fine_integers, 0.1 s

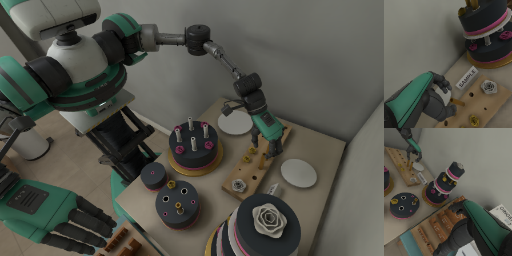R 519 -294 314, 1 0 -100, 91 41 1, 96, tips 15 -12 123, 21 106 124, 4 106 125, -13 107 122, -28 104 102. L 694 176 154, 0 0 -100, -97 25 0, 36, tips 15 -21 124, 24 -72 125, 6 -72 125, -10 -40 66, -21 -39 59. Base. Camera 796 -237 678, -49 50 -71, 78 62 -11
51915,-29371,31403,16948,26349,30,9600,1498,-1204,12306,2110,10564,12424,397,10632,12532,-1253,10668,12163,-2813,10436,10223,69433,17648,15439,19196,-24834,-52,3583,1475,-2125,12444,2376,-7210,12536,647,-7205,12547,-979,-3987,6614,-2115,-3900,5943,0,0,0

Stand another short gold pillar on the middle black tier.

51900,-29408,31434,16948,26351,34,9600,1492,-1200,12307,2113,10562,12425,393,10631,12533,-1256,10666,12164,-2815,10434,10224,70294,18749,14590,19319,-24750,-47,3585,1478,-2097,12444,2356,-7176,12532,644,-7211,12544,-984,-3977,6605,-2091,-3897,5947,7,-9,-1
